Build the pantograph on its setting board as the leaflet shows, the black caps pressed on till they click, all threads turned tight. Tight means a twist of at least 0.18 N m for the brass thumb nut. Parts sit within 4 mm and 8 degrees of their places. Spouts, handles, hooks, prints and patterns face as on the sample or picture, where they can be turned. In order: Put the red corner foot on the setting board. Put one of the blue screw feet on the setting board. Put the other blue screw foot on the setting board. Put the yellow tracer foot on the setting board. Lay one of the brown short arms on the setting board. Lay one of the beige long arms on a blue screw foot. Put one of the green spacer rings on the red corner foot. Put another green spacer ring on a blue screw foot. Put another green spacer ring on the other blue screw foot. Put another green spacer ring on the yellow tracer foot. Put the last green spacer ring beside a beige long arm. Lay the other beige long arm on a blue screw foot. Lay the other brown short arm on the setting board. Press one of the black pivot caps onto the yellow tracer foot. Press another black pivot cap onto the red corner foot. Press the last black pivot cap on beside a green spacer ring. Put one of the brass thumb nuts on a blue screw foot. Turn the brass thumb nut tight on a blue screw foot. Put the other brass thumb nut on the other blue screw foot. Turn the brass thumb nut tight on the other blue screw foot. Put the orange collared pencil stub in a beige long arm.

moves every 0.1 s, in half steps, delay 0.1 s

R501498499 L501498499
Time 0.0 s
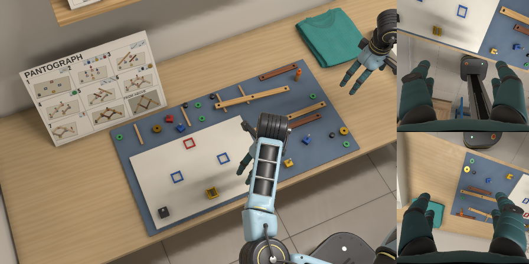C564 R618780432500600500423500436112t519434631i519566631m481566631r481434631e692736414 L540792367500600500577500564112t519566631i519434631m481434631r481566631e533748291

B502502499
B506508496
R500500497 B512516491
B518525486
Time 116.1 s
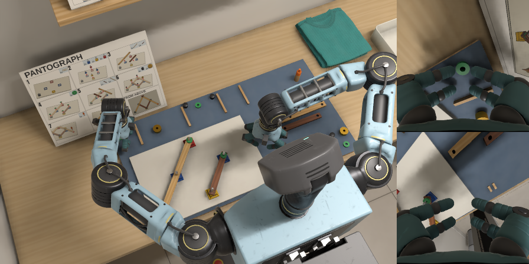C564 R547821395500600500597500476025t519479609i519520609m481520609r481480609e620753415 L430854414500600500513500599019t519518609i519482609m481482609r481517609e439771342

Lt500495500i500505500m500505500r500495500
Lt500495500i500505500m500505500r500495500
Lt500501500i500499500m500505500r500495500
Lm500505500r500495500
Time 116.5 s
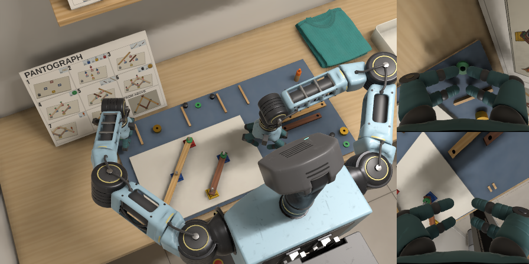C564 R547821395500600500597500476025t519479609i519520609m481520609r481480609e620753415 L430853414500600500513500599010t519513609i519487609m481488609r481512609e439771342

Lm500505500r500495500
Li500499500m500505500r500495500
Lt500499500i500501500m500500499r500500499
Lt500497498i500505498m500503497r500497497
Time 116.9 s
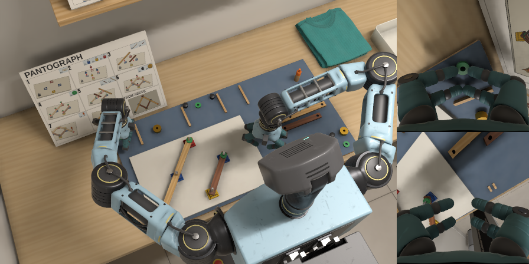C564 R547821395500600500597500476025t519479609i519520609m481520609r481480609e620753415 L430853414500600500513500599013t519514609i519486609m481493609r481507609e439771342

L502494496m500502497
L502486496m500503498
L511476492t500497499i500504498m500503498r500497498
L528468480i500505497m500504498r500496498
L549462464t500496498i500506496r500496497e478466469
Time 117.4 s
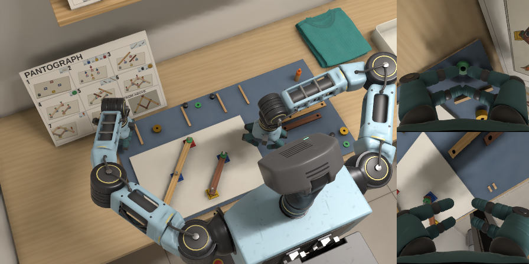C564 R547821395500600500597500476025t519479609i519520609m481520609r481480609e620753415 L431852414500600500513500599010t519513608i519487609m481493608r481506608e438771342

L569460447i500507496m500505497r500495497
L586456436
L599456427t500495497i500508495m500506496r500494496
L609456421
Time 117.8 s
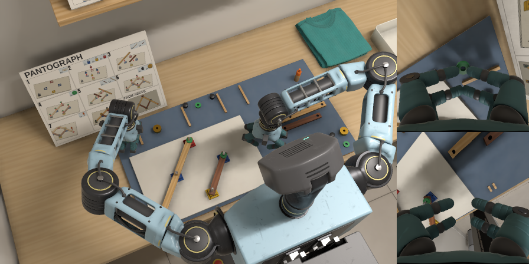C564 R547821395500600500597500476025t519479609i519520609m481520609r481480609e620753415 L440846407500600501513499599010t519513609i519487609m481494608r481506608e434765335

L613454418t500494496i500509494m500507495r500493495
L614454416
L614454416e491476469
L612456415e496476478
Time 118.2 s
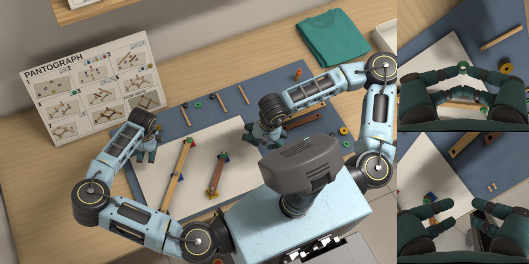C564 R547821395500600500597500476025t519479609i519520609m481520609r481480609e620753415 L457839395499600501513499599010t519513609i519487609m481494607r481505608e431761326

L610458419
L600466425
L587474434
L565488450
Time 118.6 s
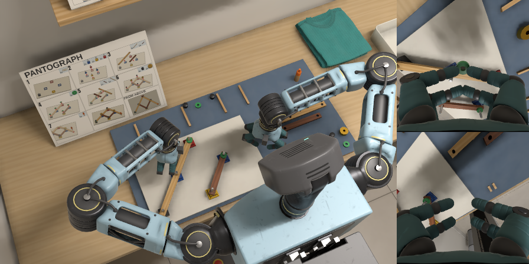C564 R547821395500600500597500476025t519479609i519520609m481520609r481480609e620753415 L474832383499600501513499599010t519513609i519487609m481494607r481505608e430757323

L540502469
L522510484
hold
hold
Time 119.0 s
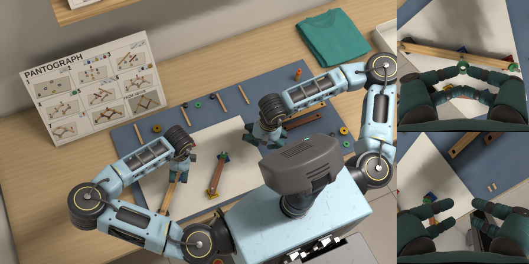C564 R547821395500600500597500476025t519479609i519520609m481520609r481480609e620753415 L482832377500600500513500599010t519513609i519487609m481494607r481505608e430757324

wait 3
L501500498
hold
L501502498
hold
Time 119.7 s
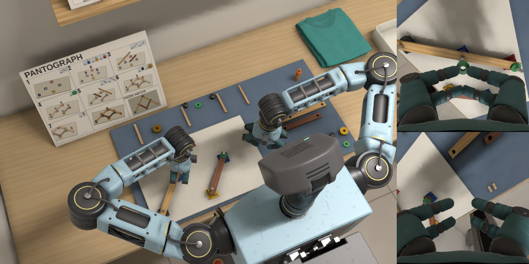C564 R547821395500600500597500476025t519479609i519520609m481520609r481480609e620753415 L482832376500600500513500599010t519513609i519487609m481494607r481505608e430757324

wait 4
Li500510493r500493495
hold
hold
L499510497
L499520497
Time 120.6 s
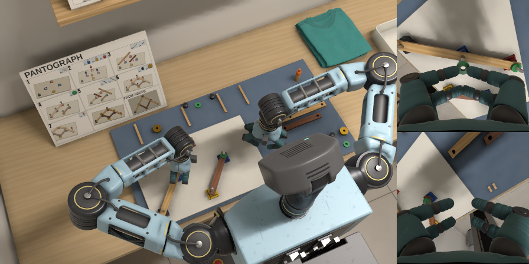C564 R547821395500600500597500476025t519479609i519520609m481520609r481480609e620753415 L482833376500600500513500599010t519513609i519487609m481494607r481505608e430757324

L499528497
L499528497
L501526498
L501524498
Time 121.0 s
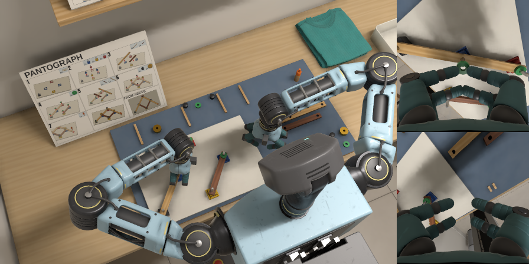C564 R547821395500600500597500476025t519479609i519520609m481520609r481480609e620753415 L482836376500600500513500599010t519513609i519487609m481494607r481505608e430759324

L501526498
L501530498
L501530498
L501526498
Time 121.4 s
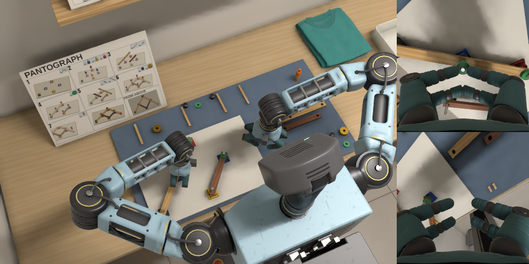C564 R547821395500600500597500476025t519479609i519521609m481520609r481480609e620753415 L482841376500600500513500599010t519513609i519487609m481494607r481505608e430761325

L501516498
hold
hold
hold
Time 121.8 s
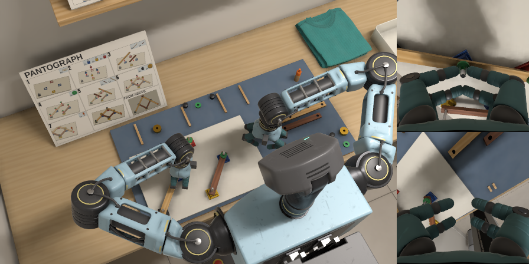C564 R547821395500600500597500476025t519479609i519521609m481520609r481480609e620753415 L482844376500600500513500599010t519513609i519487609m481494607r481505608e431762326

hold
Lt500497498i500505497m500504498r500496498
Lt500501500i500501500m500501500r500501500
Lt500502500i500498500m500498500r500502500
Lt500505500i500495500m500496499r500504499
Lt500506500i500493500m500489500r500510500
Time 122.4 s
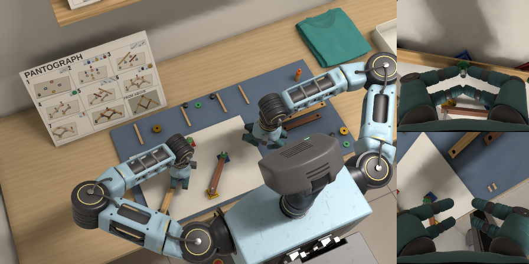C564 R547821395500600500597500476025t519479609i519520609m481520609r481480609e620753415 L482844376500600500513500599011t519514609i519487609m481493608r481507608e431762326

Lt500503500i500496500r500510500
Lt500501500i500498500m500492501r500509501
Lm500495501
hold
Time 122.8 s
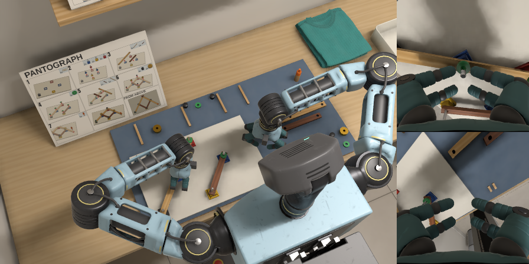C564 R547821395500600500597500476025t519479609i519520609m481520609r481480609e620753415 L482844376500600500513500599021t519518609i519482609m481483608r481517609e431762326

hold
R508500502498498499500 L501494498e503492504
R519504507498494499500 L501484498
R543512517496488500500 L496472500500496500500
R572520530495480502500 L487466504500488500500
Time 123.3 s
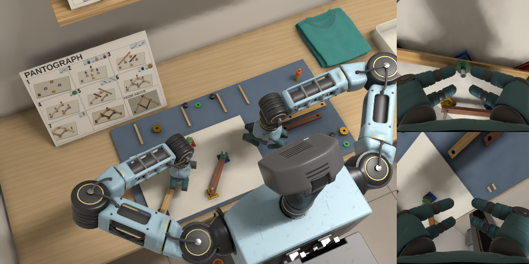C564 R548821396500600499597500477025t519479609i519520609m481520609r481480609e621753415 L482844376500600500513500599020t519518609i519482609m481482609r481518609e431761326

R592524535493478501500 L477466506500482500500
R593524533493478501500 L470470510500478500500
R585522527493480501500 L466474510500476500500
R578520523494480499500e578516456 L463478511500476500500
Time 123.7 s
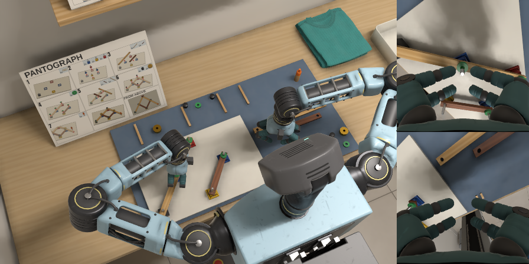C564 R558824400499600496599500486025t519479609i519521609m481520609r481480609e635758410 L479839377500600500507500600020t519518609i519482609m481481609r481518609e430760323

R574520522494480499500 L462480510500476500500
R573518519496482500500 L462480510500474500500
R576520518496482500500 L462482510499474502500
R577520516496482498500 L462482510501474503500
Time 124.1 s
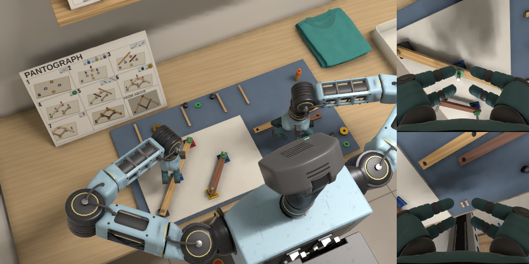C564 R570827404499600492600500498025t519479609i519521609m481520609r481480609e647761403 L474836379501600500493500600020t519518609i519482609m481481609r481518609e429759320

R577520512495482497500 L462482510499476502500
R576518509495482497500 L462482510500476500500
R577518507495482497500 L461482512500476500500
R578518506495482497500 L461482512502474501500
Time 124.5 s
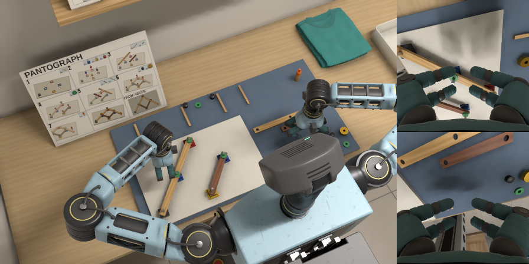C564 R584831407501599489600500509025t519479609i519521609m481520609r481480609e656764394 L467833381500600500478500598020t519518609i519482609m481481609r481518609e428758317

R578518501494484499500 L462482510502474501500
R578516497494484499500 L460482509500474500500
R577516494496484498500 L460482509500474500500
R576516491496484498500 L460482509500474500500
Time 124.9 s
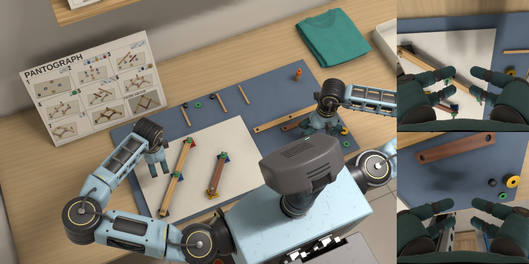C564 R596834408502599486598501518025t519479609i519521609m481520609r481480609e664767384 L460830383500600500464500593020t519518609i519482609m481481609r481518609e428758315

R588520486495482497500 L454478511500472500500
R607524478493478496500e531522408 L441474515499464502500
R616528473493476496500 L430470519499458502500
R610530473493478496500 L424468518499452502500
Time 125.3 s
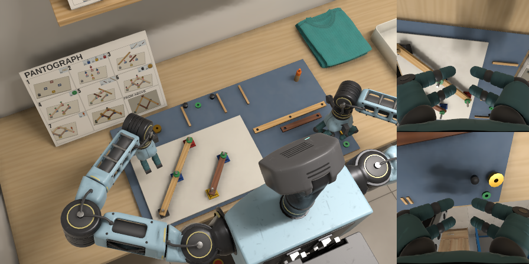C564 R610837406504598483596501528025t519479609i519521609m481520609r481480609e669769372 L453827385500600500450500587020t519518609i519482609m481481609r481518609e428758314

R588530477495482497500 L431470517502456501500
R555530483 L442474513502464501500
R529524492 L462482510502476501500
hold
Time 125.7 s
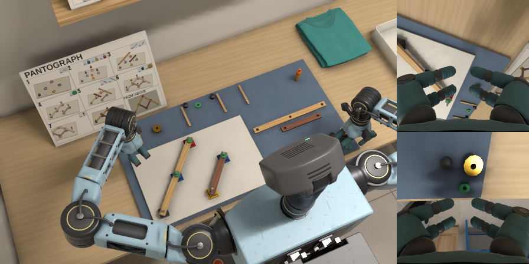C564 R625842403507598481593501538025t519479609i519521609m481520609r481480609e672771359 L442822388500600500431500572020t519518609i519482609m481481609r481518609e428757313

L491496500
hold
hold
hold
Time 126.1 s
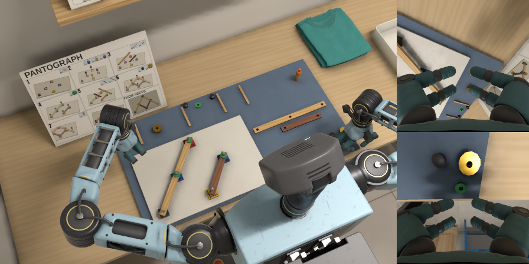C564 R626844402508598480592500538025t519479609i519521609m481520609r481480609e672771358 L439821389500600500427500568020t519518609i519482609m481481609r481518609e428757313

hold
R501500498
hold
R499500497
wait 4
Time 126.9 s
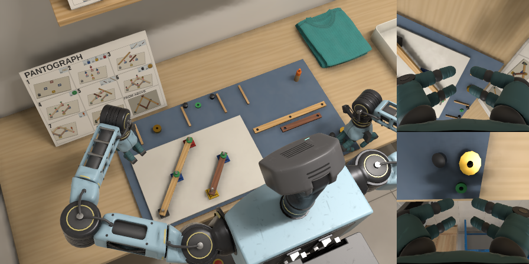C564 R626844402508598481592500538025t519479609i519521609m481520609r481480609e672771358 L439821389500600500427500568020t519518609i519482609m481481609r481518609e428757313

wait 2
R496510498
R493520501
R493532501
R496540500
R498538499
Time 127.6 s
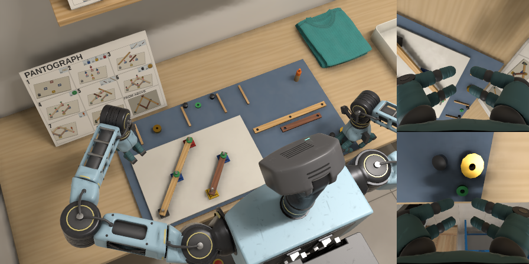C564 R625847402508598480592500538025t519479609i519521609m481520609r481480609e672771360 L439821389500600500427500568020t519518609i519482609m481481609r481518609e428757313

R501530498
hold
R501508498
hold
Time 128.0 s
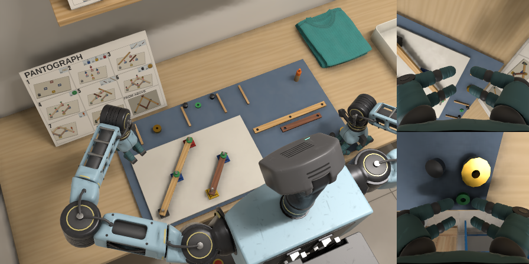C564 R625852403508598480592500538025t519479609i519521609m481520609r481480609e671770363 L439821389500600500427500568020t519518609i519482609m481481609r481518609e428757313

hold
hold
Rt500505500i500495500m500495500r500505500
hold
Rt500505500i500495500m500495500r500505500
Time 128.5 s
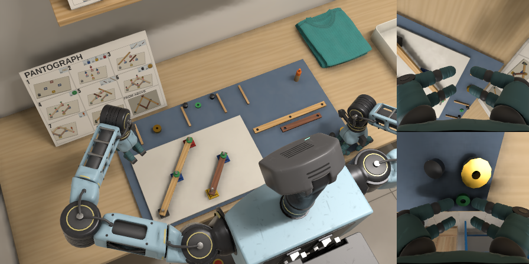C564 R625852403508598481592500538024t519480609i519520609m481520609r481480609e671770363 L439821389500600500427500568020t519518609i519482609m481481609r481518609e428757313

Rt500505500i500495500m500495500r500505500
Rt500505500i500495500m500495500r500505500
Rt500501500i500497500m500495500r500505500
Rt500498500i500501500m500495500r500505500
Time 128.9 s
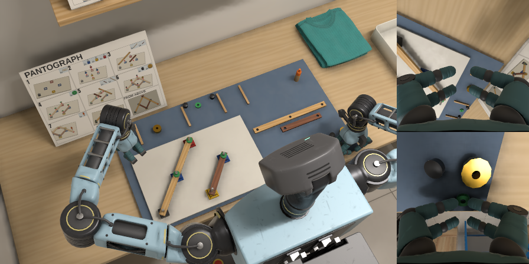C564 R625852403508598481592500538012t519487609i519514609m481514609r481486609e671770363 L439821389500600500427500568020t519518609i519482609m481481609r481518609e428757313

Rt500498500m500495500r500505500
Rm500495500r500505500
Rm500495500r500505500
Rt500501499i500498499m500499499r500501499
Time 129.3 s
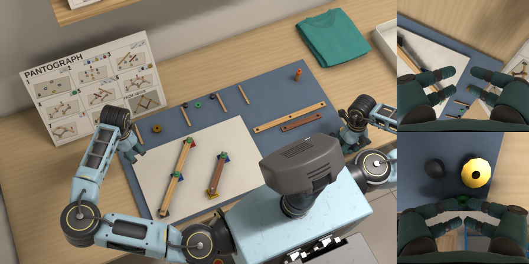C564 R625852403508598481592500538013t519485609i519515609m481508609r481492609e671770363 L439821389500600500427500568020t519518609i519482609m481481609r481518609e428757313

Rt500503498i500495497m500498497r500502497
R501498498m500498497
R499490497t500503499i500496498m500497497r500503497
R495482497i500495498m500497498r500503498e499506497
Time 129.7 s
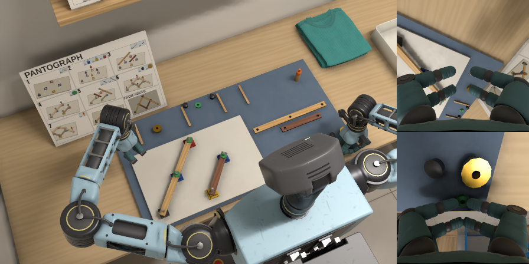C564 R625852403508598481592500538011t519486608i519514608m481507608r481493608e671770363 L439821389500600500427500568020t519518609i519482609m481481609r481518609e428757313

R476476499i500494497m500496498r500504498e497508510
R452472498t500504498 Le502490501
R422472499i500493496m500495497r500505497
R398474498t500505496i500492495
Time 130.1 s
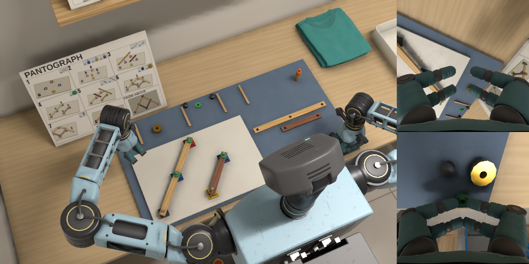C564 R621849403508598481592500538011t519486609i519513609m481506608r481494608e671771364 L439821388500600500427500568020t519518609i519482609m481481609r481518609e428757313

R377476494m500494496r500506496
R364476490t500506496i500491494m500494495
R358476480i500490493m500493495r500507495
R357476468
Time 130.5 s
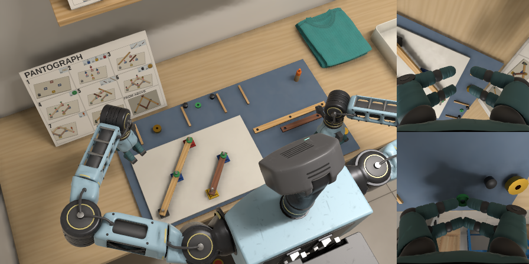C564 R602845402509598481592499538011t519486608i519514609m481506608r481494607e665769380 L439821389500600500427500568020t519518609i519482609m481481609r481518609e428756313

R358476458e395474624 Le500500500
R360476450499500502500e380476614
R362476444e372472603
R364476441
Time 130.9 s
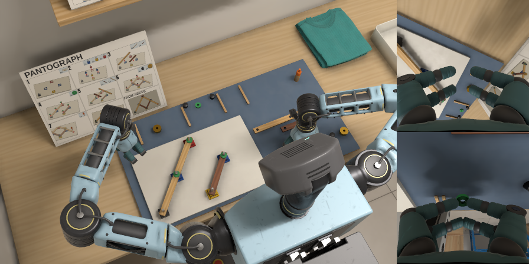C564 R579841396509598481592499539011t519486608i519514609m481506607r481495607e650765401 L439821389500600500427500568020t519518609i519482609m481481609r481518609e428756313

R364476436
R366476433
R368474429
R370474425
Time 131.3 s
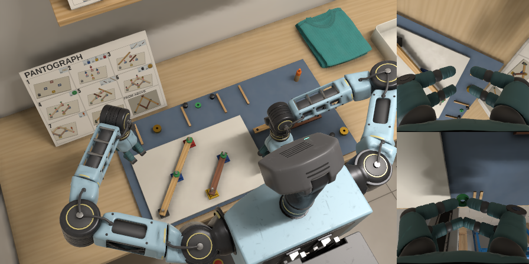C564 R558837387510598481592499539011t519486608i519514609m481506607r481495607e627762414 L439821389500600500427500568020t519518609i519482609m481481609r481518609e428756313

R370474424e344494516
R370476424
R371476422
R373476423
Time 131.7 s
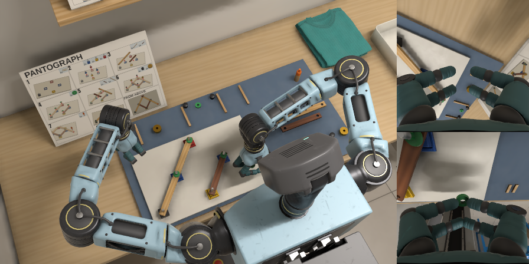C564 R538834376509598481592499539011t519486608i519514609m481506607r481495607e603761418 L439821389500600500427500568020t519518609i519482609m481481609r481518609e428756313

R376476422
R381478425
R395484434
R413494445
